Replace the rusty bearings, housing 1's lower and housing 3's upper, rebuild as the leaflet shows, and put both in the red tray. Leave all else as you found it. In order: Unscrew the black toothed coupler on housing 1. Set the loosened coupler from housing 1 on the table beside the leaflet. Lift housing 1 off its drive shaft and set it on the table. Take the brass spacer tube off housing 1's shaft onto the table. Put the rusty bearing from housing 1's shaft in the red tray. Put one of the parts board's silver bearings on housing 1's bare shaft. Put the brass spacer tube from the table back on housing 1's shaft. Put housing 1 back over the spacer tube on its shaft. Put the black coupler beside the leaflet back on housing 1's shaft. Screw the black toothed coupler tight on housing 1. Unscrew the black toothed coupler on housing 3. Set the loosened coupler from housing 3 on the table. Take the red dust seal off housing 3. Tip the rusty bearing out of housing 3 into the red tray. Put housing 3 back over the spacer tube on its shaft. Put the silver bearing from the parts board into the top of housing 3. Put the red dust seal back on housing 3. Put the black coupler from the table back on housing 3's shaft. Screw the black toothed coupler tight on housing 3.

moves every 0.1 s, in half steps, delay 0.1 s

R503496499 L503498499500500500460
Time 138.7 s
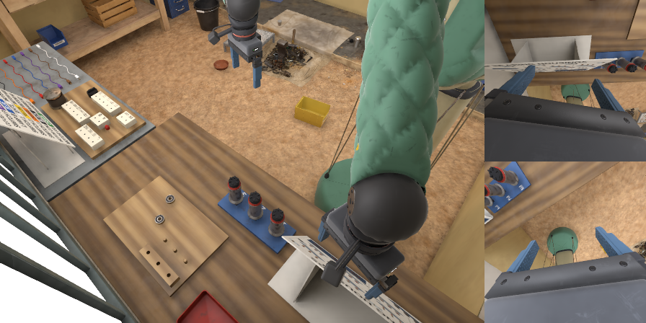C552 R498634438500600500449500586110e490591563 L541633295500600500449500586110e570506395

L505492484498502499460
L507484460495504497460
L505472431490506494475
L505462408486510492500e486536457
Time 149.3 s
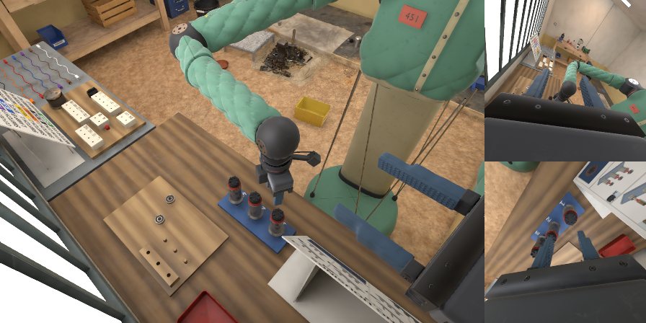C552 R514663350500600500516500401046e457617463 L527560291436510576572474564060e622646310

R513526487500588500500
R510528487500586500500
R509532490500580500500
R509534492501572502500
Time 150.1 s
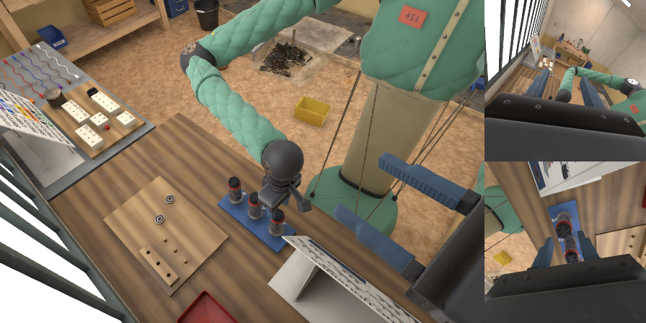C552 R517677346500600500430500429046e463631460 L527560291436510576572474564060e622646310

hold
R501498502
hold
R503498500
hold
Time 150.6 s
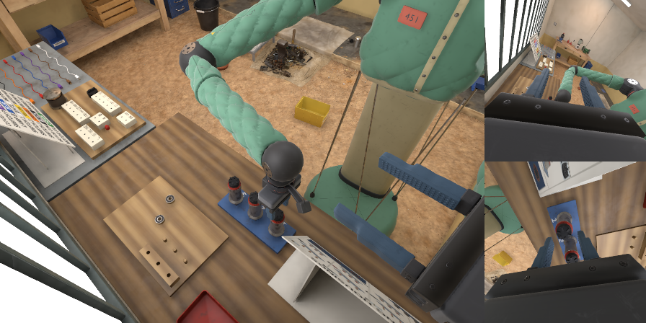C552 R517677346500600500430500429046e462630460 L527560291436510576572474564060e622647310

hold
hold
hold
R503496500
R506494501
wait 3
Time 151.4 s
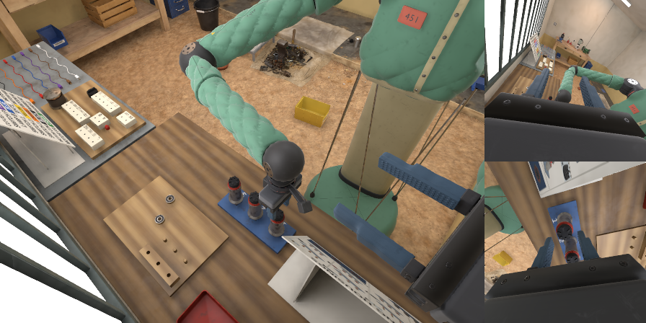C552 R517677346500600500430500429046e462630460 L527560291436510576572474564060e622647310

R503514503
R505528506
R505534506
R503528503
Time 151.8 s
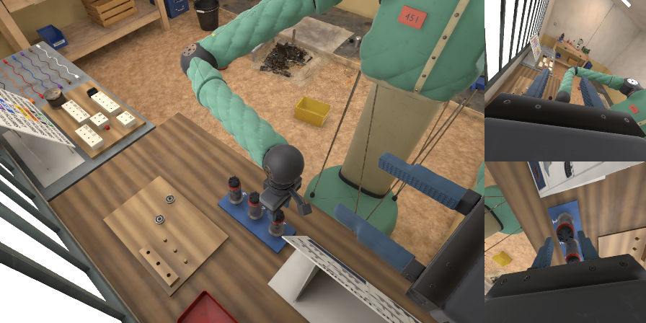C552 R517682347500600500430500429046e463633461 L527560291436510576572474564060e622647310

R501522502
R503512500
R503504500
hold
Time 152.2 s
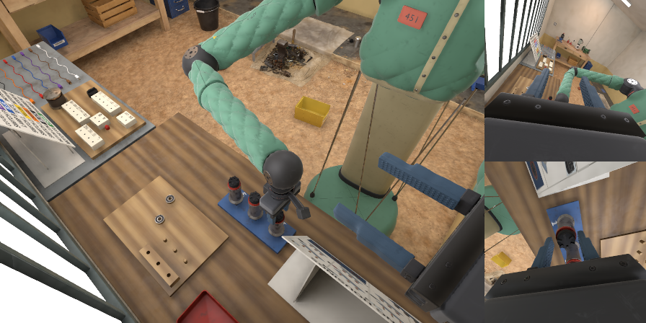C552 R517686347500600500430500429046e464634461 L527560291436510576572474564060e622647310

R501498502500500500460
R501498502500500500460
R503496500500500500460
R503496500500500500460
R503496500500500500490
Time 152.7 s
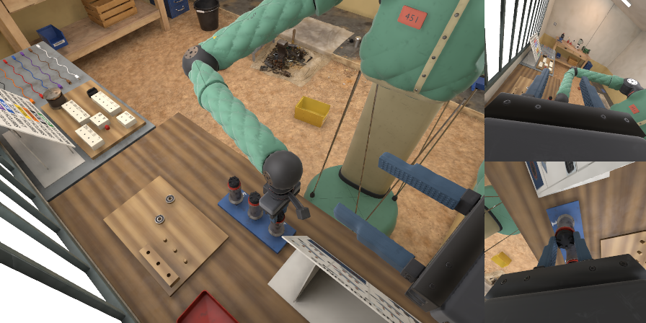C552 R517686347500600500430500429032e464634461 L527560291436510576572474564060e622647310

R503496500500500500490
R503496500500500500490
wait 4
R503496500500452500500
R503496500500404500500
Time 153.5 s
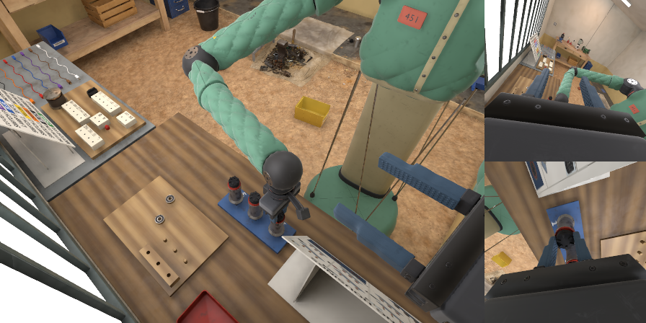C552 R517686347500600500434500425031e464634461 L527560291436510576572474564060e622647310

R503496503499390498500
R503496503497386500500e490466491
R504496502499388498500
R504496502500386500500
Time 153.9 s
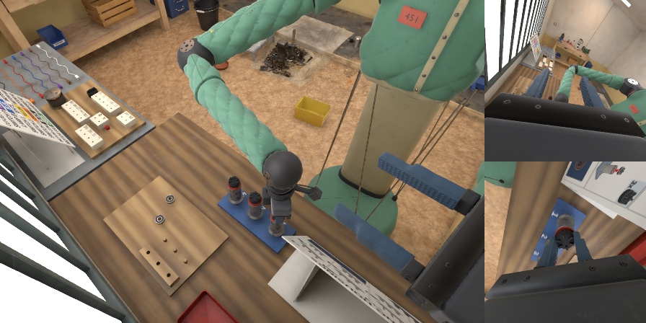C552 R517686347500600500510500401031e461628460 L527560291436510576572474564060e622647310

R504496502499386498500
R503496503499388498500
R503496503499388498500e496472485
R503496503502390499500
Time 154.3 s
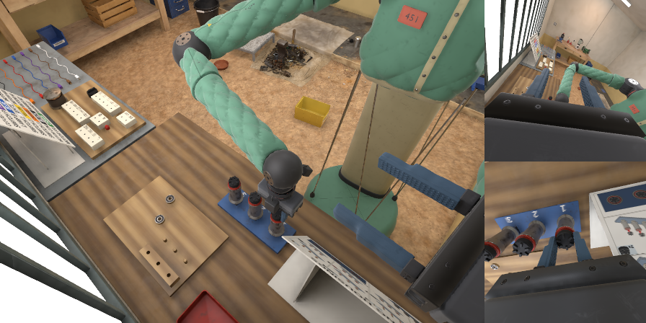C552 R517686347499600500587500451031e459619459 L527560291436510576572474564060e622647310

R504496502502390499500
R503496500502390499500
R503496500502390499500
R503496503500392497500e498478486
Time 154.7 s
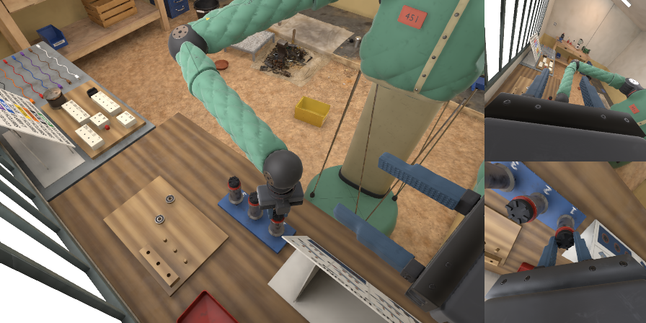C552 R517686347499600500595501531031e458614457 L527560291436510576572474564060e622647310

R503496503500394497500
R504496502502394499500
R504496502502392499500
R503496500502392499500
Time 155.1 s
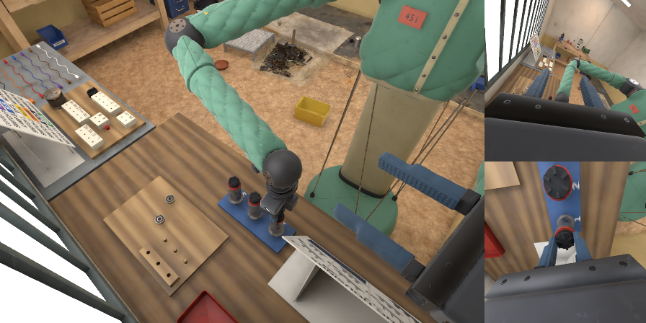C552 R517686347499600499543501590031e457609457 L527560291436510576572474564060e622647310

R504496502502392499500e500478482
R504496502503390500500
R503496500503392500500
R503496500503394500500
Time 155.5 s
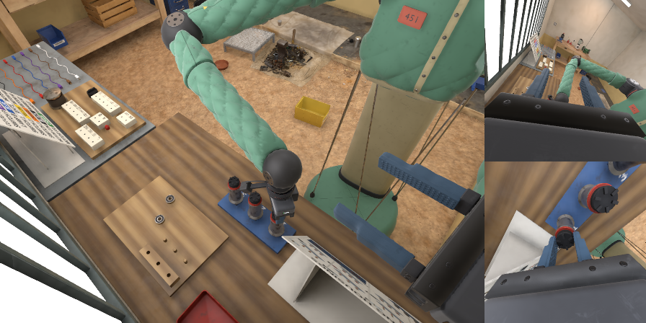C552 R517686347500600499472501596031e456604455 L527560291436510576572474564060e622647310

R503496503502394499500
R503496503502394499500
R504496502503392500500e503482479
R504496502501390502500
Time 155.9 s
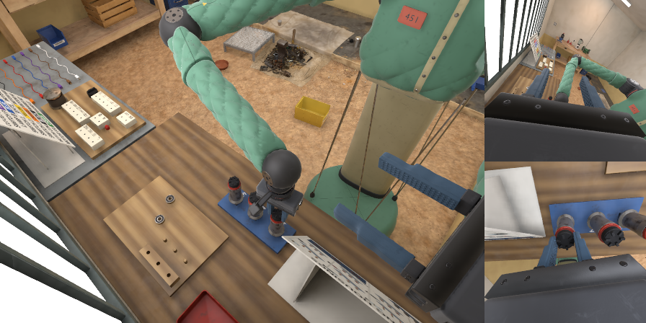C552 R517686347500600499407501538031e456599454 L527560291436510576572474564060e622647310

R504496502501392502500
R503496500501394502514
R503496500503430500509
R501496502500472500500
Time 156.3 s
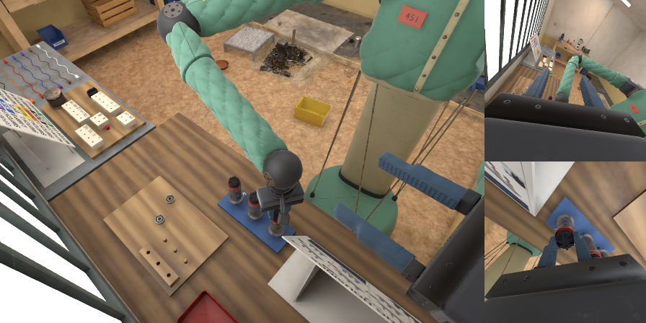C552 R517686347500600500404500472032e456597452 L527560291436510576572474564060e622647310

hold
hold
hold
R504498502501546502500e504508489
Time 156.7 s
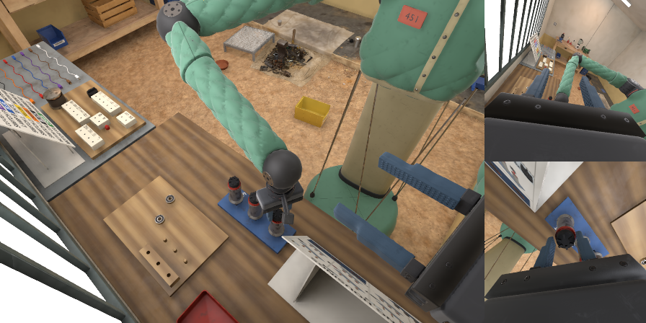C552 R517685347500600500406500466040e456596453 L527560291436510576572474564060e622647310

R503498503500590500500
R501498502500608500500
R501498502500606500500
R503496500500608500500e506524492
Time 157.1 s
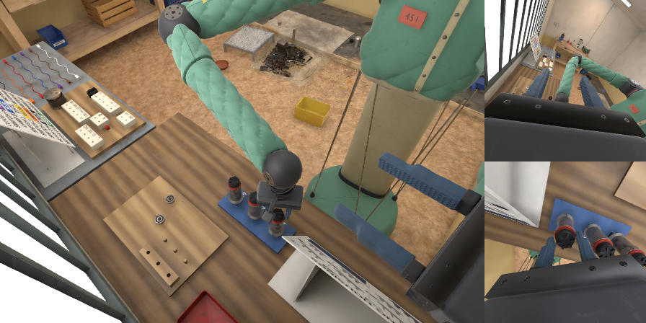C552 R517685347500600500408500539040e456600454 L527560291436510576572474564060e622647310

R503498500500608500500
R503496500500610500500
R501496502500608500500e504524499
R501498502500606500500
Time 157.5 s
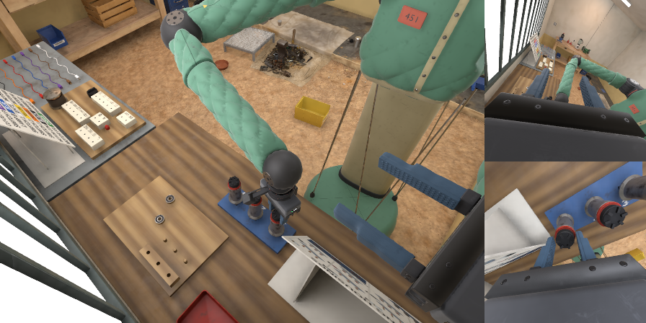C552 R517685347500600500455500589040e456603454 L527560291436510576572474564060e622647310

R501498502500610500500
R503498500500610500500
R503498500500610500500e506522495
R503496500500606500500
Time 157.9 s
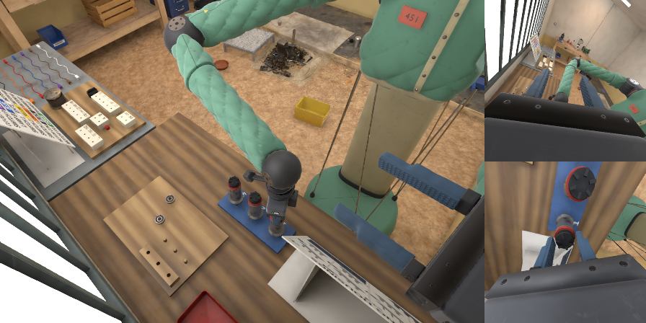C552 R517686347501600500545500589040e457608456 L527560291436510576572474564060e622647310

R504496502501606502500
R504498502501608502500
R503498500500608500500
R501498502500610500500
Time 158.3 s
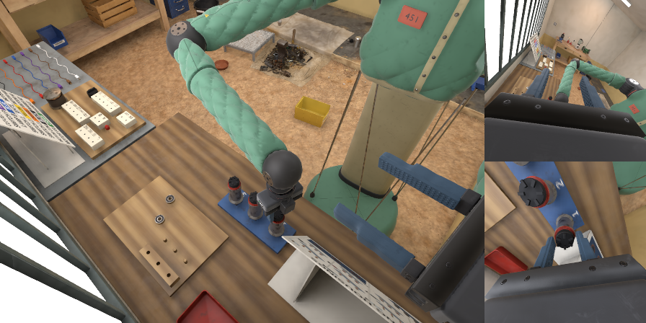C552 R517685347500600500592499539040e457612457 L527560291436510576572474564060e622647310

R501496502501610502500e507526496
R503498500500606503500
R503498500500610503500
R503498500500612500500
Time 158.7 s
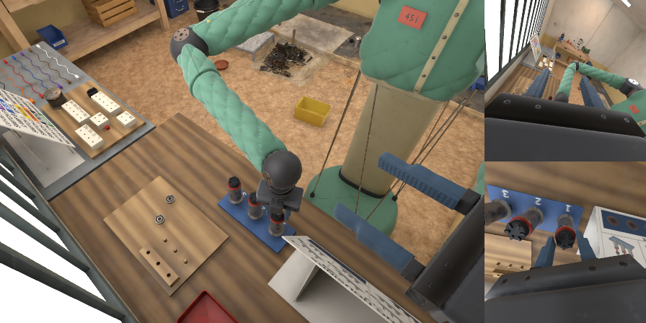C552 R517685347500600500591500459040e458618458 L527560291436510576572474564060e622647310

R503498500500612500500e510528497
R503498500500612500500
R503496500500604500460
R503498503500566500500
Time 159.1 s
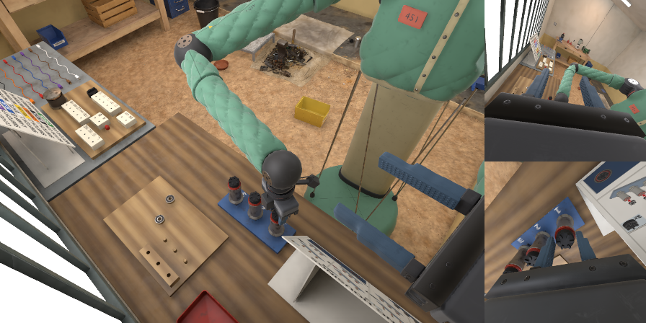C552 R517685347501600500530500405040e460624460 L527560291436510576572474564060e622646310

R501496502501522502500
hold
R503498500500492500500
R503498500500452500500
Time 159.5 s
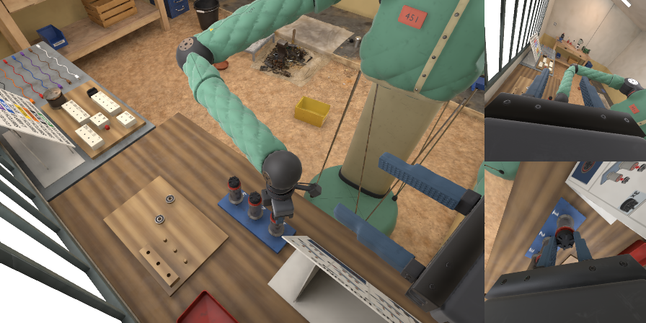C552 R517685347501600500514500401032e461626460 L527560291436510576572474564060e622647310

R501498502500410500500
R501498502500388500500e493470485
R503498500498388501500
R503498500498388501500
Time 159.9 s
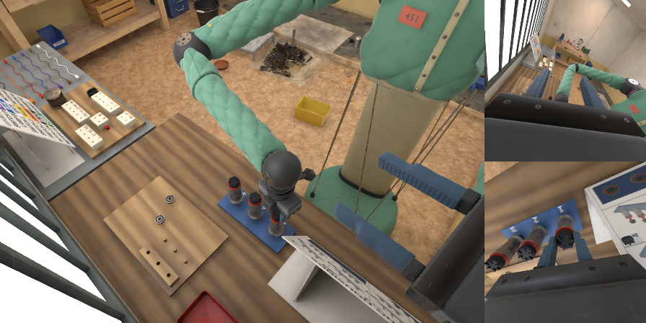C552 R517685347500600500578500437032e459620459 L527560291436510576572474564060e622647310

R503498500500392500500
R503498500500392500500
R503498500499392498500e497476487
R503498500499392498500
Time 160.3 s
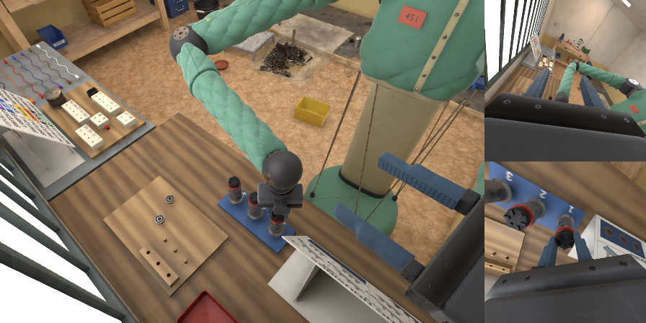C552 R517685347500600500599500514032e458614457 L527560291436510576572474564060e622647310

R503498500499392498500
R504498502500394500500
R504498502500390500500
R504498502500392500500e500480484
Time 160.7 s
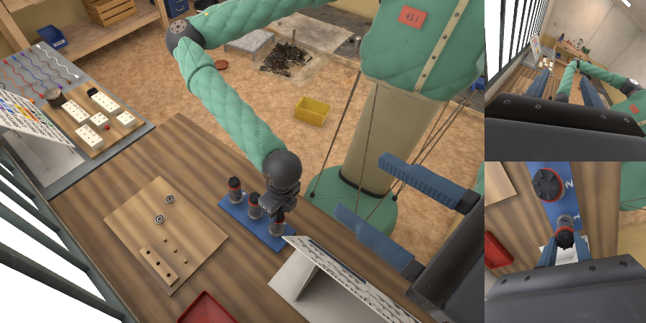C552 R517685347500600500558500581032e457610456 L527560291436510576572474564060e622647310

R503498500502390499500
R503498500502392499500
R504498502500390500500
R504498502500390500500
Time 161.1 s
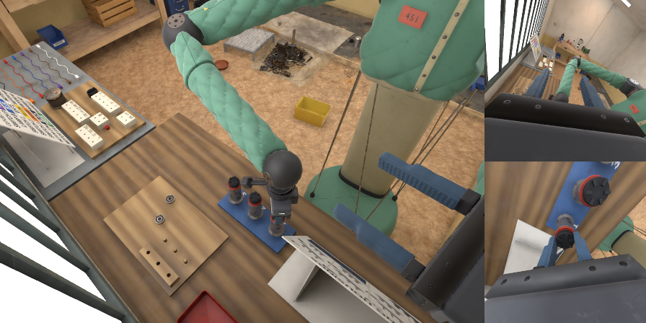C552 R517685347500600500490500599032e456606455 L527560291436510576572474564060e622647310

R504498502502392499500e502482483
R503498500502394499500
R503498500502390499500
R504498502500392500500
